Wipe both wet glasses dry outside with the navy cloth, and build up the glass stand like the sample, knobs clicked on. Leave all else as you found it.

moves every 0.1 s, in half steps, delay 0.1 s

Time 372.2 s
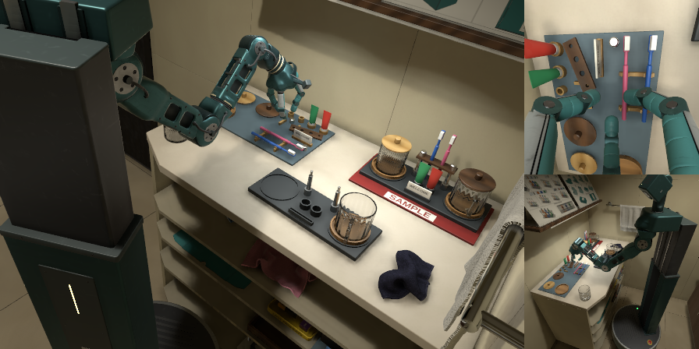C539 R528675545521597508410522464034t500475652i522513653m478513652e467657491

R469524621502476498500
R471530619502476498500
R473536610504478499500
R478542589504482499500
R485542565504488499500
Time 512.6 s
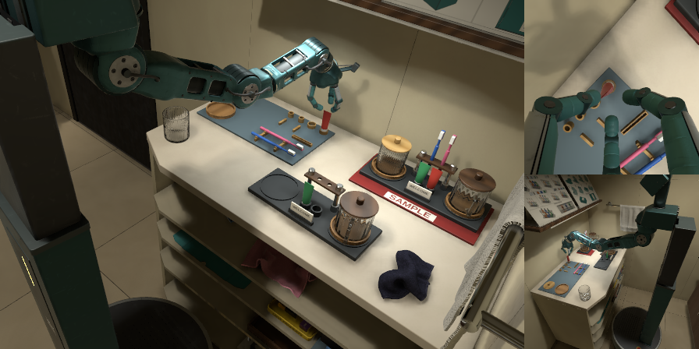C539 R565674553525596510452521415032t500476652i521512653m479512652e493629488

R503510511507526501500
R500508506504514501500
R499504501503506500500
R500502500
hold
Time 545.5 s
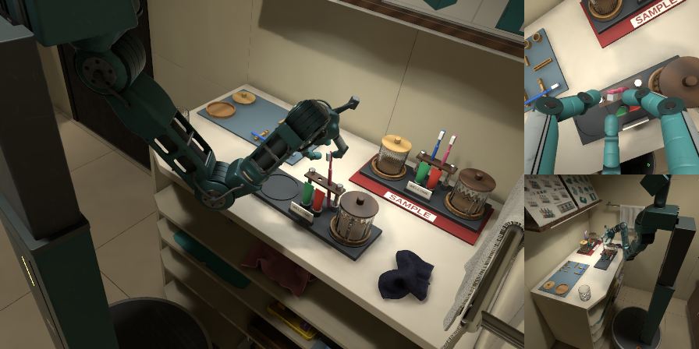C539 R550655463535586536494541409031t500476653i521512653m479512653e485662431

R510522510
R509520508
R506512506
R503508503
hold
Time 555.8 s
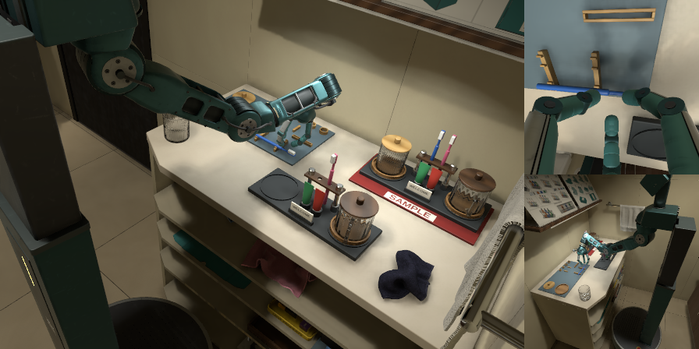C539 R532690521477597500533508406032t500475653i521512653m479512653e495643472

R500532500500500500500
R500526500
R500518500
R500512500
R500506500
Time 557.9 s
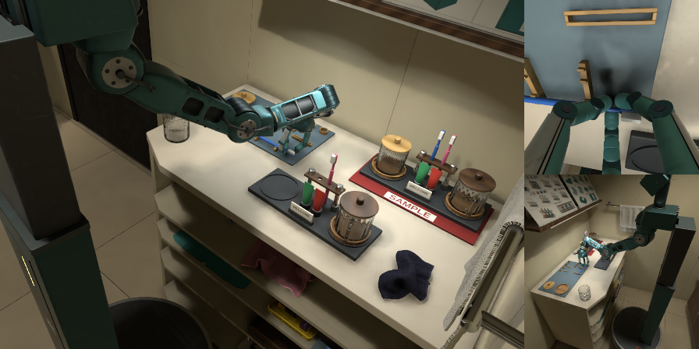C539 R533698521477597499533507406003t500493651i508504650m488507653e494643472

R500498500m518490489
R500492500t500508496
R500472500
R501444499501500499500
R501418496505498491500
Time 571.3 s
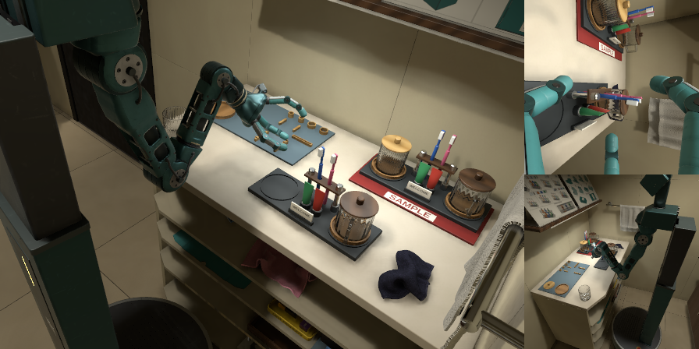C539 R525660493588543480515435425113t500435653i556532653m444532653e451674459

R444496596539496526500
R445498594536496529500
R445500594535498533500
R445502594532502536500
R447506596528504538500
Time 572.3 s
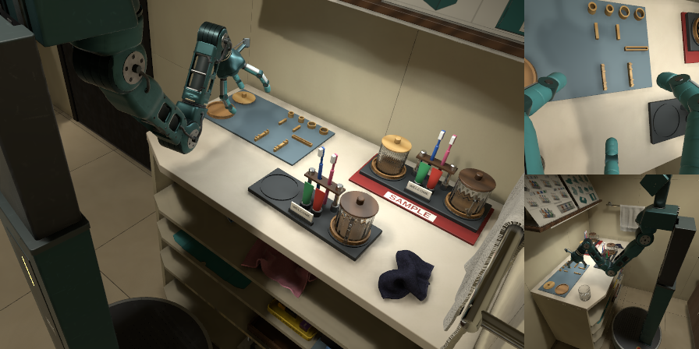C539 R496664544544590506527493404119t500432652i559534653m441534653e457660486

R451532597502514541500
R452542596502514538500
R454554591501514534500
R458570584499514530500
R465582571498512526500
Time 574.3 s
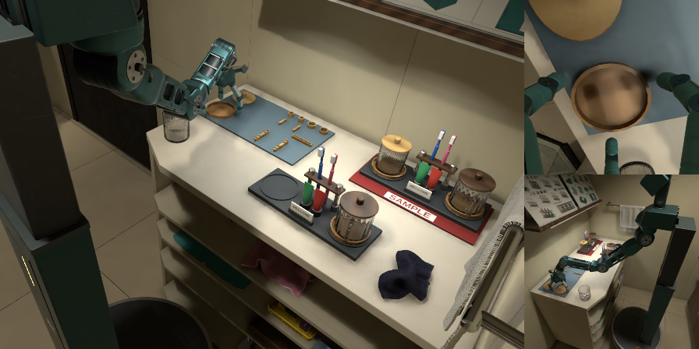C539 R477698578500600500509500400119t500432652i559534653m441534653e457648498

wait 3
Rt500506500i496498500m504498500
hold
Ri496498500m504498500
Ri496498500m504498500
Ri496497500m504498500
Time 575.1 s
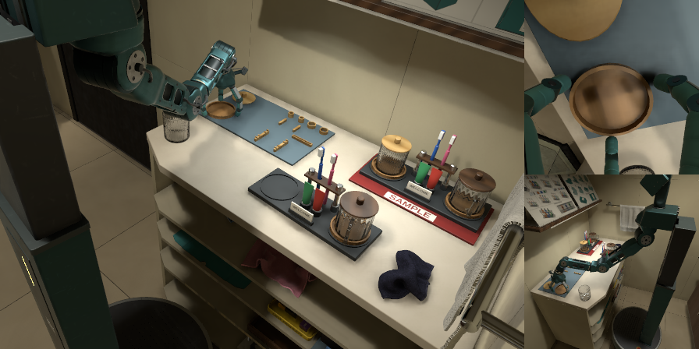C539 R477699578500600500509500400109t500438652i555532652m445532652e457649498

Rt500501500i496497500m504497500
Rt500502500i496497500m504497500
Rt500503500i496497500m504497500
Rt500504500i496497500m504497500
Rt500501500i499500500m501500500
Rt500504500i493496500m507496500
Rt500510500i486492499m514492499
Rt500515500i481489498m519489498
hold
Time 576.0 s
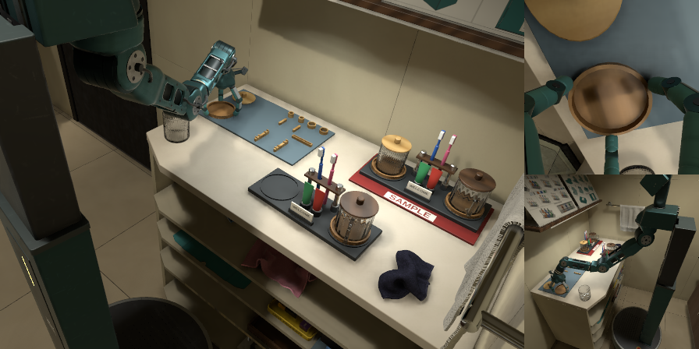C539 R477699578500600500509500400098t500441653i548528652m451528652e457649498

R500498500
R500492500
R503476497
R507456490
R518446467500504500500
R533444431500506500500
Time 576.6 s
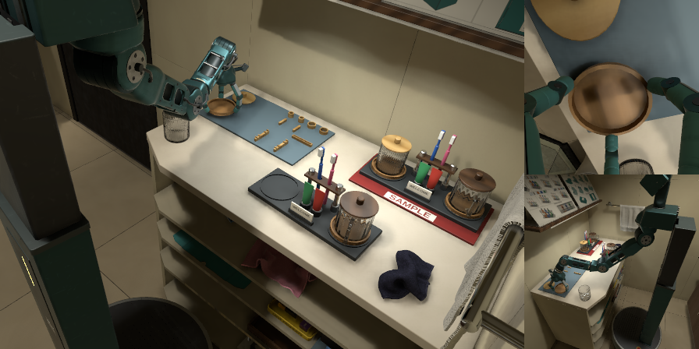C539 R478692576500600501509501400098t500441653i548528652m451528652e457650497

R548452404500508500500
R556464390499510501500
R557476386499510501500
R557484386497510500500
R557488386497510500500
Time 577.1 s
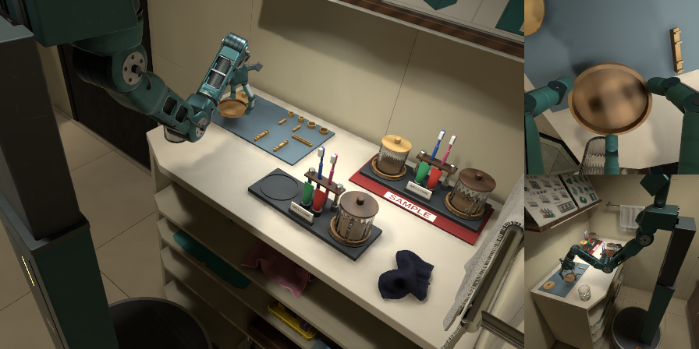C539 R491682551500600501501501400097t500441653i548528652m451528652e463660482

R557492386499508501500
R557496386499508501500
R559498384497510500500
R557500386499510499500
R557502386500510497500
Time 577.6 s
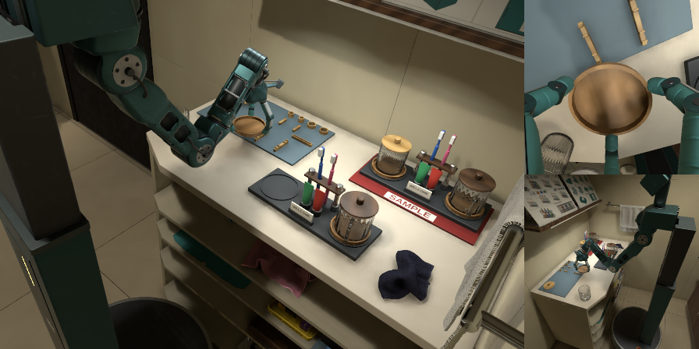C539 R506681521500600501492501400097t500441653i548528652m451528652e468666467

R557506386500510497500
R557508386501510496500
R557512389500510497500
R556518390497510503500
R548530407496508504500
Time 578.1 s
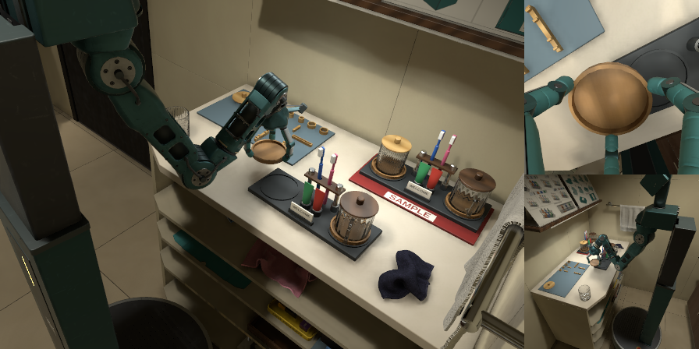C539 R520683491503600502483503401097t500441653i548528652m451528652e471669452

R534544436496506504500
R518548464
R507538487
R501526499
R499514501
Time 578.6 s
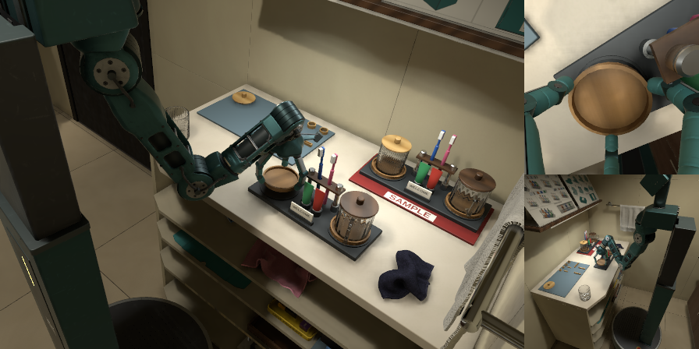C539 R526693479500600500480500402097t500441653i548528652m451528652e469671447

R499508501
hold
R500500500
hold
hold
R500500500
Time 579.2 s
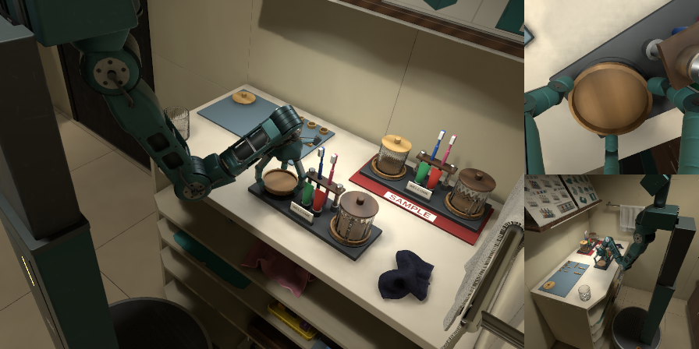C539 R526694479500600500480500402097t500441653i548528652m451528652e469671446

R497502497501500499500
R497506497
R497510497503500500500
R499512499
R499512499
R500510500
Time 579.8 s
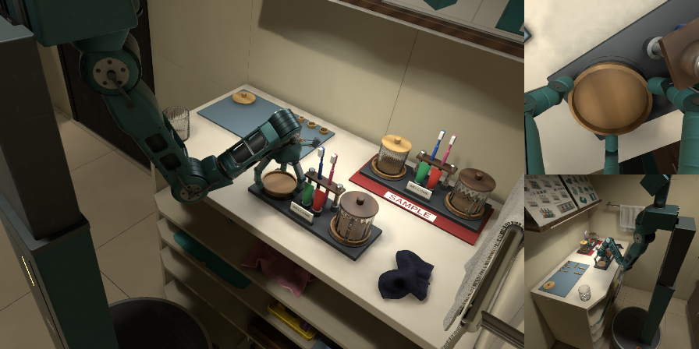C539 R526696479500600502480502402097t500441653i548528652m451528652e467672446

R500506500
R500504500
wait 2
Rt500507500i491494500m509494500
R500500500t500501500i500500501m500500501
Rt500499500i501500500m499500500
R500498500t500498500i501501500m499501500
R500494500t500498500i502501500m499501500
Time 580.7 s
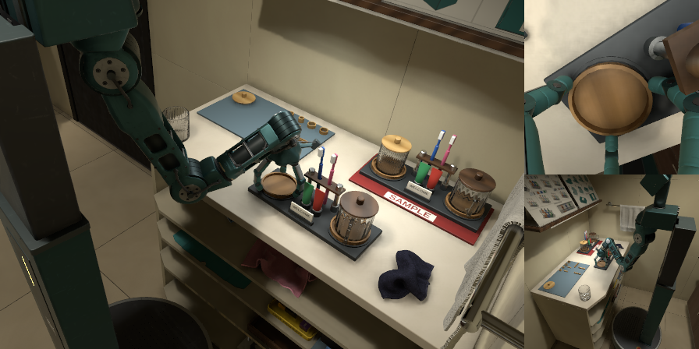C539 R526697479501600501480502402101t500439653i550529653m450529652e466672445

R500484500t500497500i502501500m498501500
R499464501t500493500i508505500m492504500
R490444507500498497500t500495500i507504500
R464432523505496486500
R436430544511492474500
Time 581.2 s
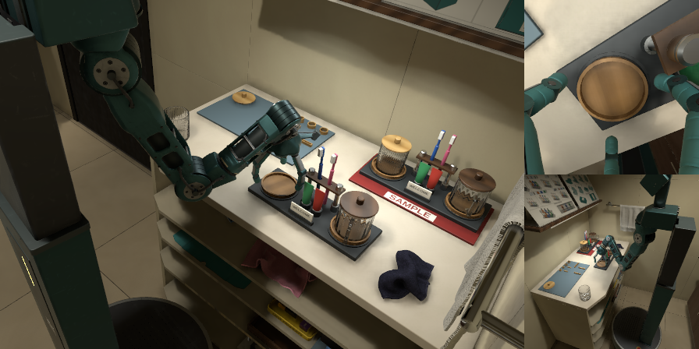C539 R525688480503600502481502402116t500433653i557533653m443533653e469671446

R413442558511488477500
R402454567508486486500
R400466570504486493500
R400474573504484496500
R398480574504484499500
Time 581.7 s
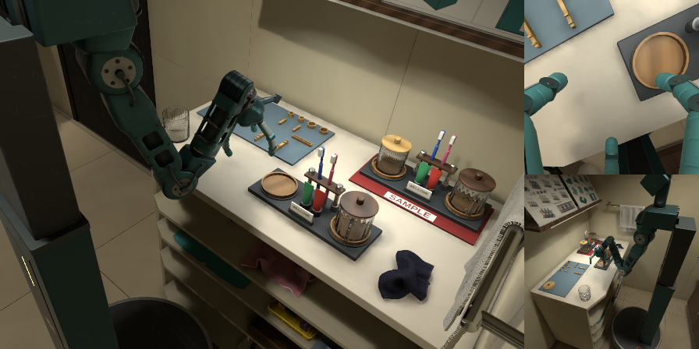C539 R499675498518598511494512401117t500433653i558533653m442534653e457675452

R397484573506484500500
R397488573504484501500
R398490574501484501500
R398494574500486503500
R397498576499486504500
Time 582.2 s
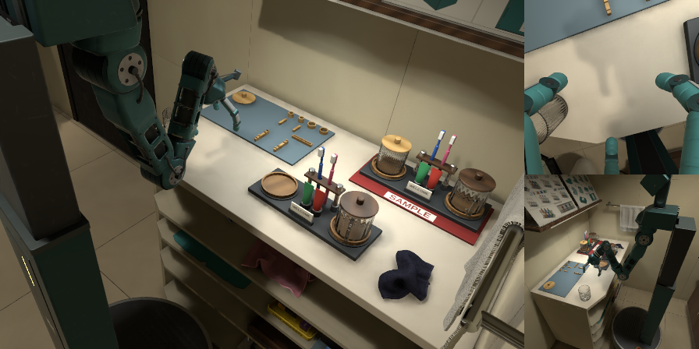C539 R472672517516598515508514401117t500433653i558533653m442534653e448674461

R397502576496484504500
R400502573494484503500
R412506565494486503500
R427510552494490503500
R453512535496494501500
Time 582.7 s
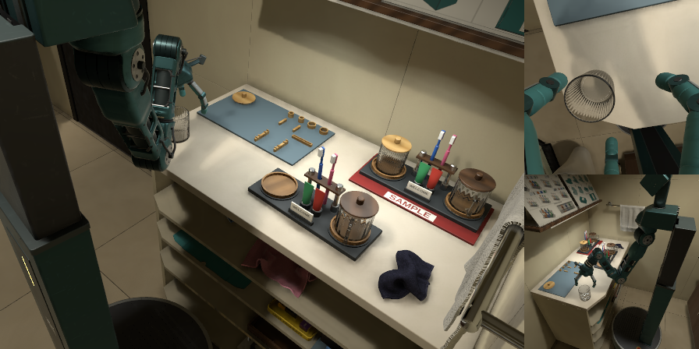C539 R448673535512599511519509402117t500433653i558533653m442534653e439671473

R472510520499496501500
R489508509
R496506504
R499504501
hold
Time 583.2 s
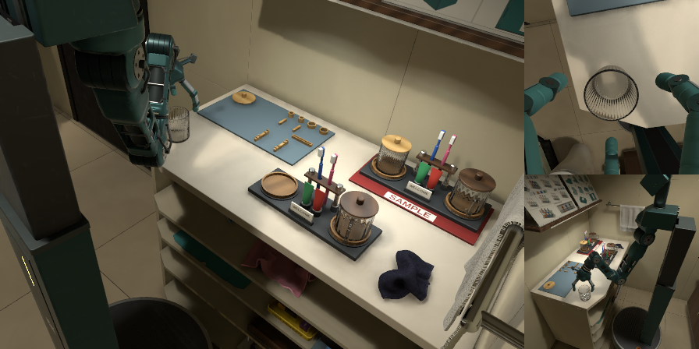C539 R444675538512599511521508403117t500433653i558533653m442534653e438671473

hold
hold
R501508499t500506500i496498500m504498500
R503516500500498500500
R501530501i496498500m504498500
R501540501i496498500m504498500
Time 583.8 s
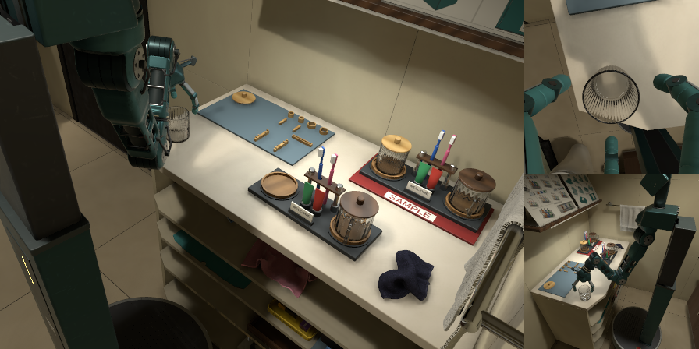C539 R445678538512599511522508403109t500438653i555531653m445532652e438672471

R500546500
R500544500t500501500
R500538500t500500499i497498500m503498500
R500530500t500505500i491495500m509495500
R500520500t500499500i499499500m501499500
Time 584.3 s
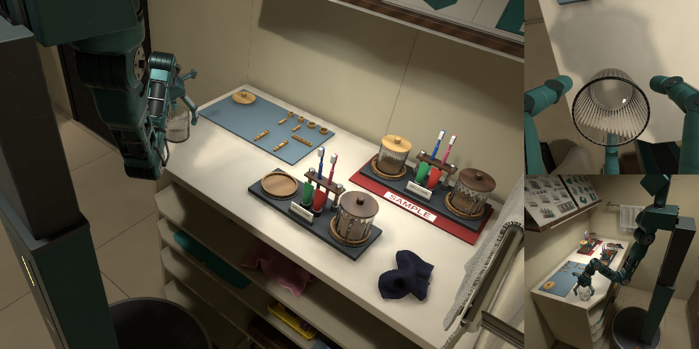C539 R445689538511599511522508403100t500440652i549529653m450529652e437675464

R500514500t500500501i502501500m498501500
Rt500499500i505503500
hold
hold
Rt500506500i496498500m504498500
hold
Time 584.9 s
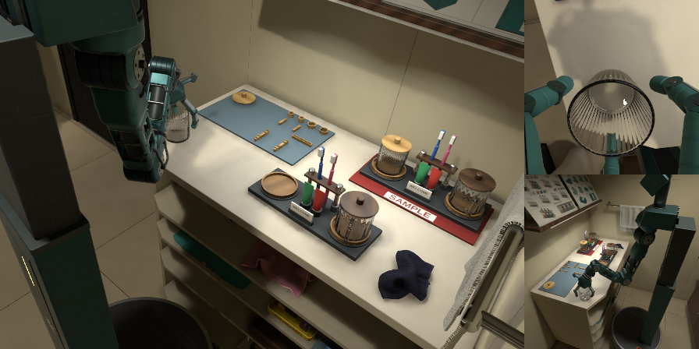C539 R445691538511599511522508403101t500441653i551530653m449529652e437675462

Rm504498500
Rt500503500i496498500m504498500
Ri496498500m504498500
Rt500504500i496498500m504498500
Rt500504500i496498500m504497500
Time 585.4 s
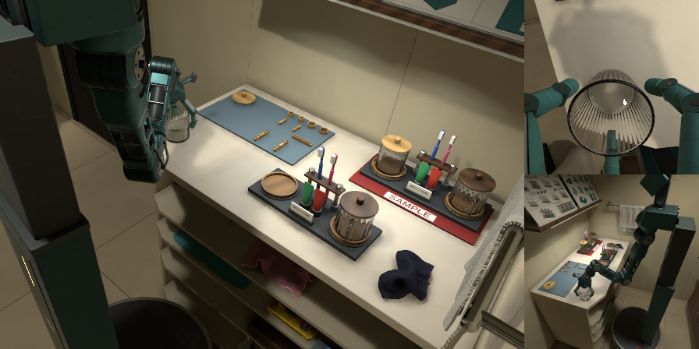C539 R445691538511599511522508403087t500448653i545526653m455526652e437675462

Rt500505500i496498500m504498500
Rt500505500i496498500m504498500
Rt500505500i496497500m504497500
Rt500499500i496497500m500500499
Rt500504499i495497499m505497499
Rt500511498i487493497m513492497
Rt500518496i480488494m521488495
R500496500t500519496i478488494m522487494
R500492500m522487495
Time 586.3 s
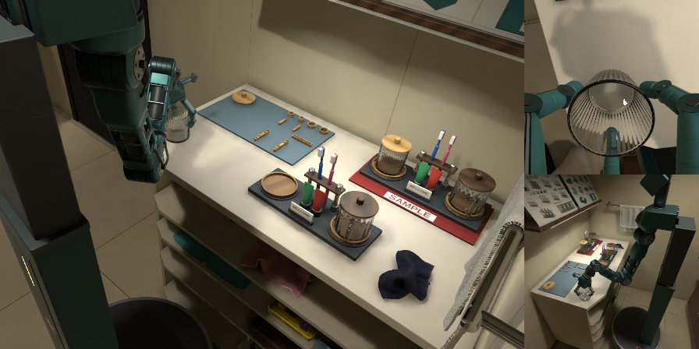C539 R445691538511599511522508403076t500453652i540523652m460523652e437675463

R503480497
R511466491500502500500
R535458475500508500500m521487495
R564460453500516500500
R586466436500520500500
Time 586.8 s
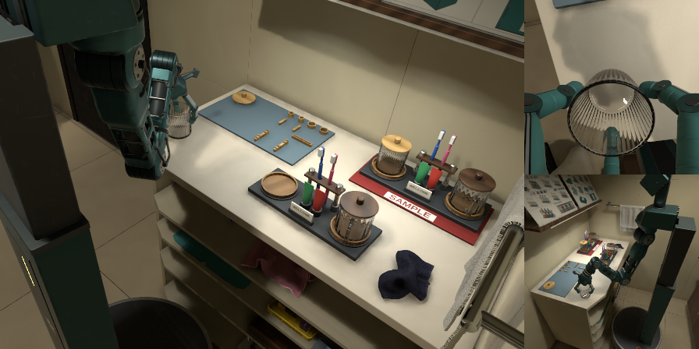C539 R449684535512599511518508402076t500453652i540523652m460523652e439674464

R596474429499520499500
R600482427499522499500
R599486429499522499500
R599488429500522500500
R599490429500522500500
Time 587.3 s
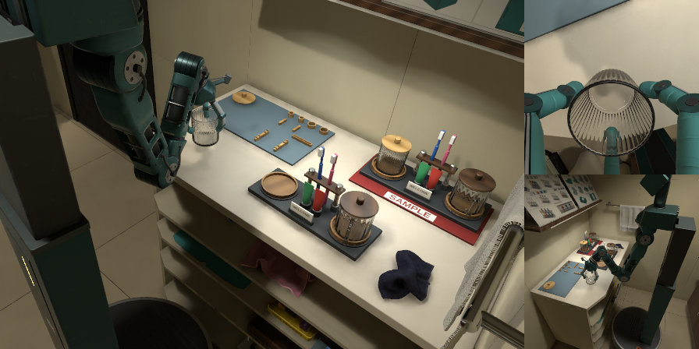C539 R474678517514599508499509400076t500453652i540523652m460523652e448675458

R600492427499522499500
R600492427499522499500
R599494429499522499500
R599496429499522499500
R599500429499522499500
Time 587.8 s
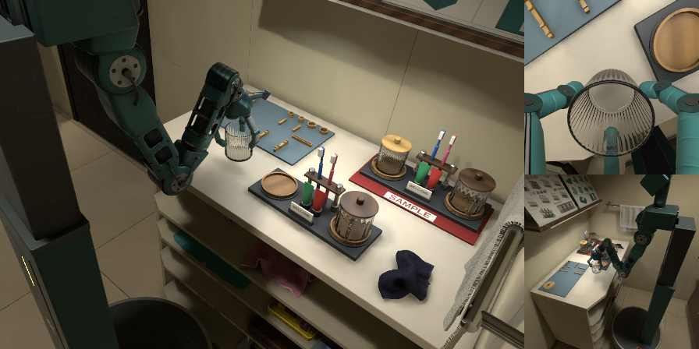C539 R500677498515599506480509402076t500453652i540523652m460523652e458674453

R599502429500522500500
R589504436500520500500
R573506448499516499500
R549508464499512499500
R529510478
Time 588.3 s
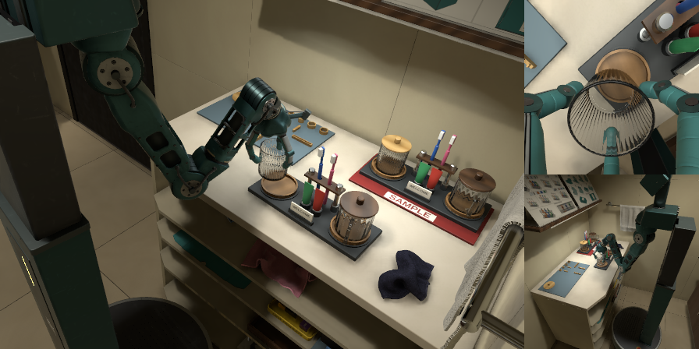C539 R522678482515599503464508407076t500453652i540523652m460523652e466672449

R514510491500504497500
R504508496
R500504500m521487494
Rm521487494
Rm521486495
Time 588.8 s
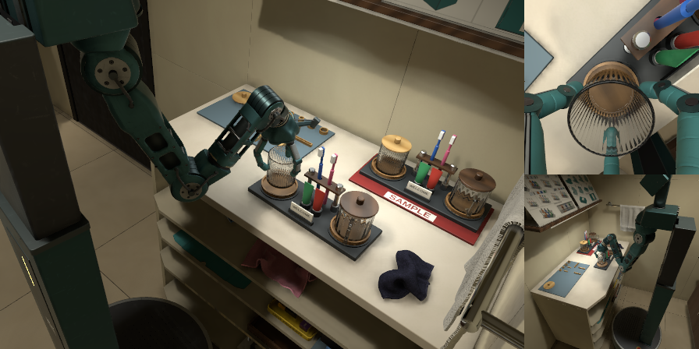C539 R526680479516599502461509408076t500453652i540523652m460523652e466672447

Rm521486495
Rm521486494
R500500500m521486494
R500504500499500501500m521486494
R499508499m521486494
R499508499m521486494
R499510499i479487494m521486494
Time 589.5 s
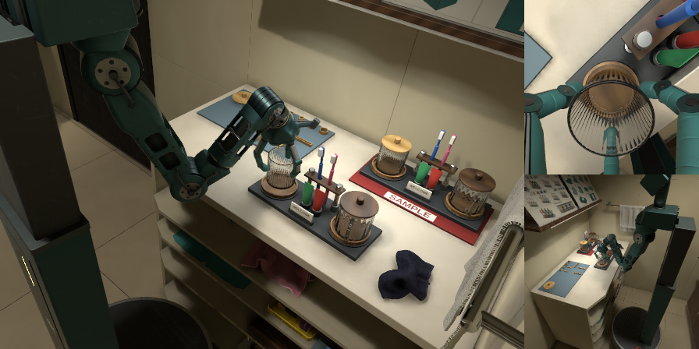C539 R526682479516599502461508408076t500453652i540523652m460523652e465673447

R500510500i480487494m521486494
R500510500i480487494m521486494
R500510500i480487494m520486494
R500510500i480487494m520486494
R500508500i480487494m520486494
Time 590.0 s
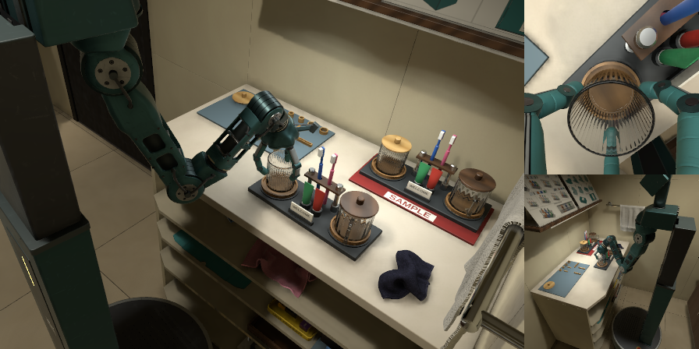C539 R526685479515599502461508408076t500453652i540523652m460523652e463673446

R500508500i480487494m520486494
R499506499i480487494m520486494
R499504499i480487495m520486495
Ri480487495m520486495
Ri480487495m520486495
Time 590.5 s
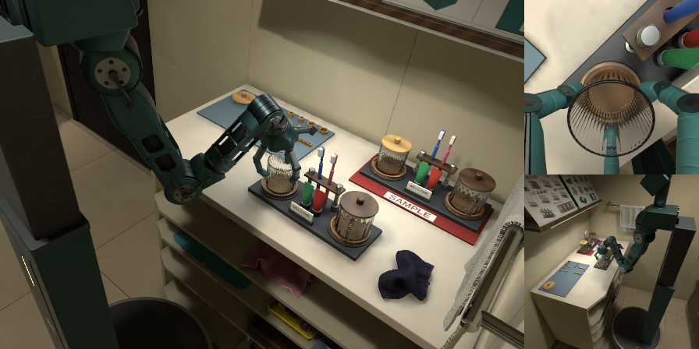C539 R526686479516599502461508408076t500453652i540523652m460523652e463674446

Ri480487495m520486495
Ri480487495m520486495
Rt500509499i489493498m510493498
Rt500501500i499500500m500500501
Rt500499500i501500500m499500500
R499502501t500498500i501501500m499501500
R499496501t500498500i501501500m499501500
R500490500t500498500i502501500m498501500
R500476500t500495500i506503500m495503500
R500460500
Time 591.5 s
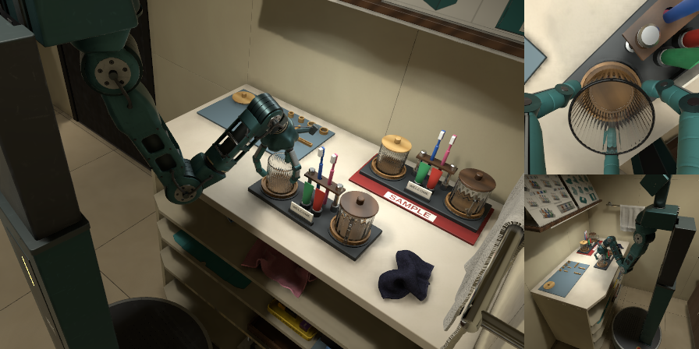C539 R526685479515599502461508408083t500450652i543525652m457525652e464673447

R500450500i504502500
R500448500
R500456500
R500468500
R500482500
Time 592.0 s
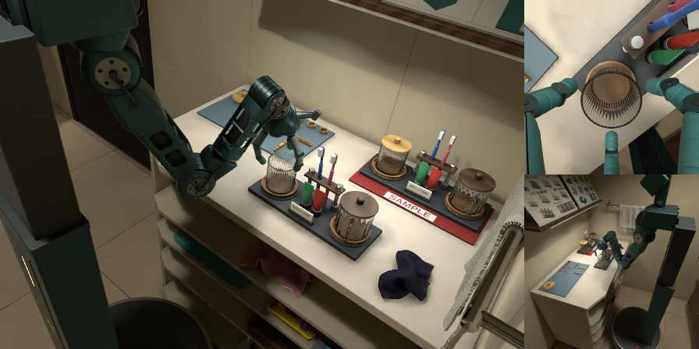C539 R526673479516599502461508408092t500446652i547527652m453527652e472669449

hold
hold
hold
R499500507t500506500i495497500m505497500
R496500518t500511500i490494500m510494500
R489498540501498501500t500512500i490494500m510494500
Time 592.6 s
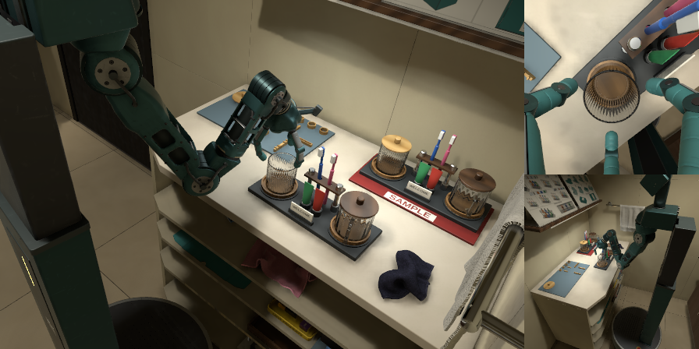C539 R526671480516599502461508408087t500449652i545526652m455526652e472669450

R483496564503498500500t500512500i490494500m510494500
R478494592504498499500t500512500i490494500m510494500
R473494612506498497500t500512500i490494500m510494500
R470494621506496497500t500512500i490494500m510494500
R468494622506494497500t500505500i491495500m509495500
